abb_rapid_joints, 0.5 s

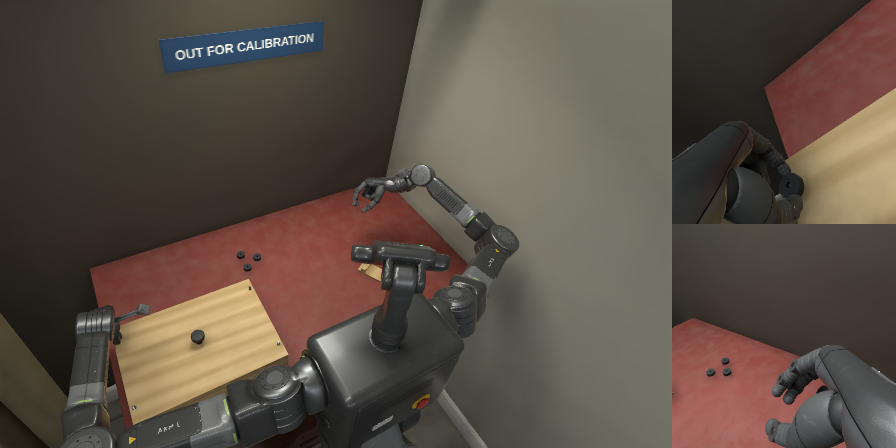R joints 70 67 -56 86 116 -59 7, 522 -293 1092, -10 64 -76, 96 25 9, 22, tips 15 28 125, 24 66 125, 6 66 126, -10 41 66, -21 39 60. L joints 70 85 -74 97 76 -49 18, 467 497 964, 0 0 -100, -100 -4 0, 11, tips 16 -28 124, 16 -65 126, 6 -44 69, -10 -42 61, -22 -41 56. Torso joints 319. Base. Camera -318 369 2026, 59 -41 -69, -49 -87 9
T_ROB_R: MoveAbsJ [69.6,66.8,-56.0,86.3,116.4,-58.7,7.2], vmax, fine, tool0;
T_ROB_R: g_MoveTo 22.3;
T_ROB_R: Set_thumb [15.0,28.5,124.8];
T_ROB_R: Set_index [24.1,65.6,125.5];
T_ROB_R: Set_middle [6.4,65.9,125.6];
T_ROB_R: Set_ring [-9.9,40.6,66.0];
T_ROB_R: Set_little [-21.4,39.2,59.8];
T_ROB_L: MoveAbsJ [70.0,85.2,-74.2,96.8,76.4,-48.9,18.2], vmax, fine, tool0;
T_ROB_L: g_MoveTo 11.3;
T_ROB_L: Set_thumb [15.6,-28.5,123.9];
T_ROB_L: Set_index [15.8,-65.4,125.6];
T_ROB_L: Set_middle [6.4,-44.3,69.1];
T_ROB_L: Set_ring [-9.8,-42.2,61.4];
T_ROB_L: Set_little [-22.0,-40.7,55.8];
Set_torso [319.1];
Set_base [0.0,0.0,0.0];

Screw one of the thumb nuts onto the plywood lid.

T_ROB_R: MoveAbsJ [69.7,66.8,-56.0,86.3,116.4,-58.7,7.3], vmax, fine, tool0;
T_ROB_R: g_MoveTo 22.2;
T_ROB_R: Set_thumb [14.9,28.1,123.9];
T_ROB_R: Set_index [24.1,65.5,125.5];
T_ROB_R: Set_middle [6.5,66.0,125.0];
T_ROB_R: Set_ring [-9.9,40.4,65.4];
T_ROB_R: Set_little [-20.8,39.4,59.0];
T_ROB_L: MoveAbsJ [70.0,85.1,-74.3,96.7,76.6,-48.9,18.0], vmax, fine, tool0;
T_ROB_L: g_MoveTo 0.0;
T_ROB_L: Set_thumb [8.9,-46.1,121.1];
T_ROB_L: Set_index [22.9,-48.9,121.5];
T_ROB_L: Set_middle [6.3,-44.3,69.2];
T_ROB_L: Set_little [-21.8,-40.7,56.0];
Set_base [0.1,-0.1,0.0];
